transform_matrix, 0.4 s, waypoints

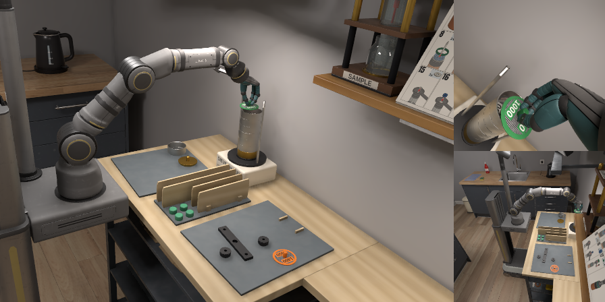R 670 -19 1151, 10 0 -100, 100 -1 10, 4, tips 13 30 104, 20 48 105, 5 44 105. Base. Camera -255 -1155 1663, 54 72 -44, 82 -56 8
matrix: 0.013 0.995 0.098 0.670 1.000 -0.013 -0.003 -0.019 -0.002 0.098 -0.995 1.151; gripper: 0.004; thumb: 0.013 0.030 0.104; index: 0.020 0.048 0.105; middle: 0.005 0.044 0.105
base: 0.000 0.000 0.000

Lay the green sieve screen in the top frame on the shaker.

matrix: 0.014 0.994 0.106 0.694 1.000 -0.013 -0.002 -0.009 -0.001 0.106 -0.994 1.139; gripper: 0.000; thumb: 0.012 0.037 0.102; index: 0.019 0.043 0.103; middle: 0.005 0.041 0.104
base: -0.001 0.000 0.000
